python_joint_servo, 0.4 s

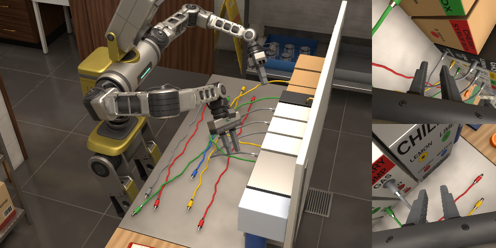R joints 113 16 -117 105 -102 85 -62, 479 -104 223, 44 -36 -82, -53 -84 9, 24. L joints 59 87 -69 93 122 -50 23, 465 403 185, 46 -49 -74, 35 -66 66, 23. Torso joints 449. Base. Camera 812 -1283 1297, -31 72 -62, 93 36 -4
right.servo_j([1.973, 0.276, -2.046, 1.825, -1.775, 1.482, -1.081])
right.gripper.move(0.024)
left.servo_j([1.025, 1.510, -1.202, 1.627, 2.131, -0.880, 0.405])
left.gripper.move(0.023)
torso.move(0.449)
base.move(0.000, 0.000, 0.000)

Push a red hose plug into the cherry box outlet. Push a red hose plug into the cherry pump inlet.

right.servo_j([1.944, 0.319, -2.065, 1.837, -1.742, 1.525, -0.897])
left.servo_j([1.064, 1.567, -1.176, 1.800, 1.749, -0.911, 0.940])
